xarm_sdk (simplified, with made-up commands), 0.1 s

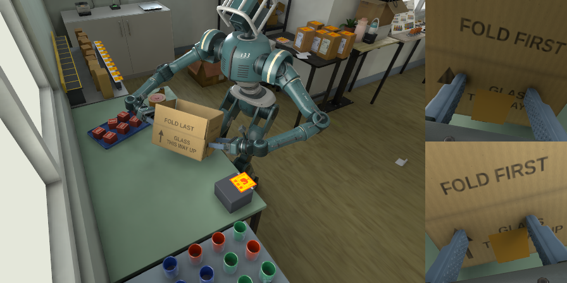R 547 -101 119, -16 96 -21, 90 24 37, 70. L 479 187 122, 34 -92 -18, -90 -25 -36, 70. Base. Camera 1127 739 880, -56 -49 -66, -67 74 1
right.set_servo_cartesian([547.1, -101.5, 119.4, 120.1, -64.6, 162.1])
right.set_gripper_position(543)
left.set_servo_cartesian([479.1, 187.2, 121.9, -116.8, -66.1, -135.2])
left.set_gripper_position(542)
base.move(0.0, 0.0, 0.0)

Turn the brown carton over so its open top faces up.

right.set_servo_cartesian([549.1, -89.4, 108.4, 134.1, -72.1, 149.0])
right.set_gripper_position(539)
left.set_servo_cartesian([473.9, 185.6, 108.2, -136.6, -72.8, -117.1])
left.set_gripper_position(538)
base.move(0.0, 0.2, 0.0)
